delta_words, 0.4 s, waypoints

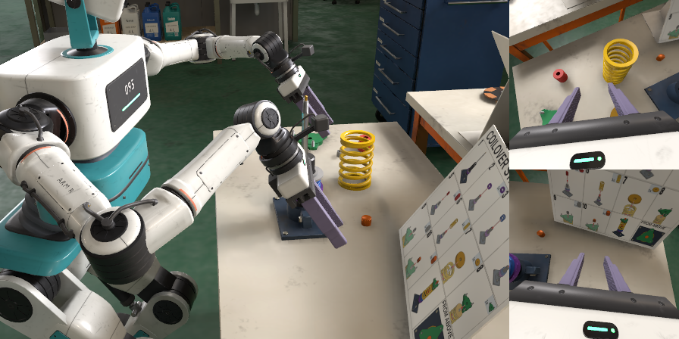R 138 548 804, 54 84 -1, -3 1 -100, 48. L 178 552 1298, 59 80 -14, -23 -1 -97, 68. Base. Camera 670, -1 46 89, 100 2 0

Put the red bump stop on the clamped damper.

R right 0 L right 120 down 46 away 100 ccw 12 B500500500
